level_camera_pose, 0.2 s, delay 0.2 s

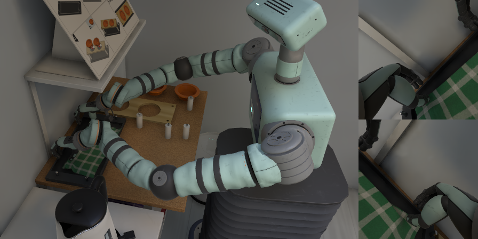R -301 836 940, -23 97 3, -96 -24 15, 25, tips 13 20 104, 17 58 105, 3 58 105. L -328 836 768, -23 97 4, 96 24 -16, 25, tips 13 -21 104, 17 -58 105, 4 -58 105. Base. Camera 1692, 5 64 76, 100 -7 0
R425709485477597503404476515025t500500500i500500500m500500500 L418709442477597504596524484025t500500500i500500500m500500500 B500500500

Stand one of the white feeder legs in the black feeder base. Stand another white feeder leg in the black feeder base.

R427701485475597504404475515028t500497500i500503500m500503500 L421701442475597504596525485029t500503500i500496500m500497500
